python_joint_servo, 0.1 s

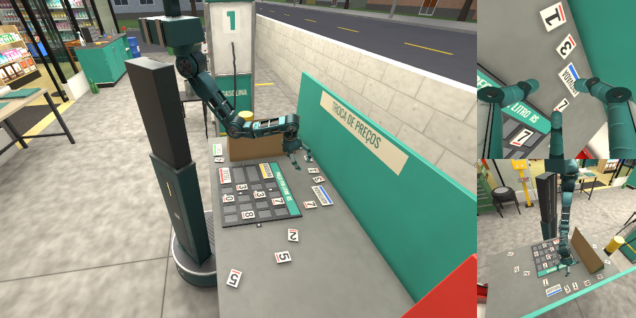R joints 66 29 81 20 -111 40, 317 -464 122, 14 -49 -86, -27 -85 45, 58, tips 0 -37 152, 32 19 153, -33 19 153. Torso joints 812. Base. Camera -539 -822 819, 59 54 -60, 66 -75 -2
arm.servo_j([1.145, 0.498, 1.422, 0.355, -1.943, 0.696])
arm.gripper.move(0.058)
arm.move_thumb(0.000, -0.037, 0.152)
arm.move_index(0.032, 0.019, 0.153)
arm.move_middle(-0.033, 0.019, 0.153)
torso.move(0.812)
base.move(0.000, 0.000, 0.000)

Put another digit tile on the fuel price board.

arm.servo_j([1.026, 0.477, 1.535, 0.225, -1.941, 0.449])
arm.move_thumb(0.000, -0.037, 0.153)
arm.move_index(0.032, 0.018, 0.153)
arm.move_middle(-0.032, 0.019, 0.153)
